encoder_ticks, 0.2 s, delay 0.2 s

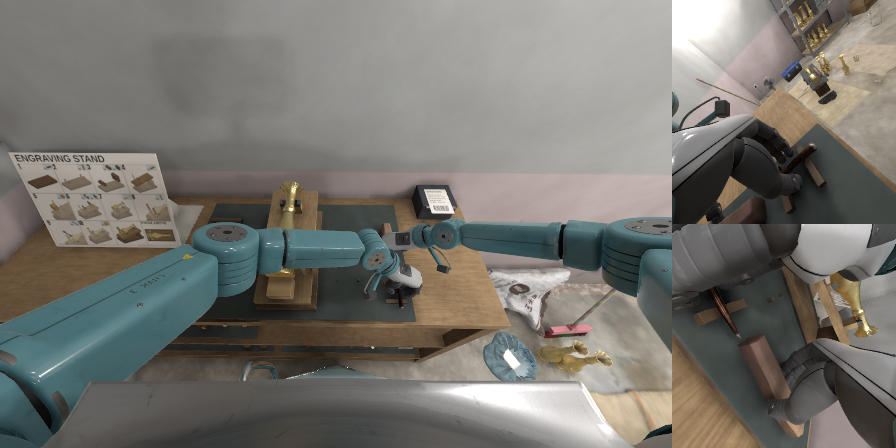R joints 69 42 -109 83 101 -10 -74, 498 -168 32, 47 -1 -89, 2 100 0, 29, tips 15 25 124, 23 69 125, 6 69 125. L joints 61 -8 -102 62 79 -35 -24, 349 -179 31, 0 0 -100, 3 100 0, 27, tips 15 -26 125, 23 -67 126, 6 -68 126. Torso joints 413. Base. Head 0 52. Camera 112 0 642, 61 0 -79, 0 -100 0
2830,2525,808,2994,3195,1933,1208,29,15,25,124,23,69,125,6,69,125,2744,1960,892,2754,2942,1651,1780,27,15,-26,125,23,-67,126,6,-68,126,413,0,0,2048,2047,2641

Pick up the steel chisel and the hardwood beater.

2831,2525,807,2995,3194,1933,1210,14,19,58,112,22,52,120,6,53,119,2744,1960,892,2754,2942,1651,1780,15,15,-33,125,23,-61,126,6,-62,126,413,0,0,2048,2047,2640
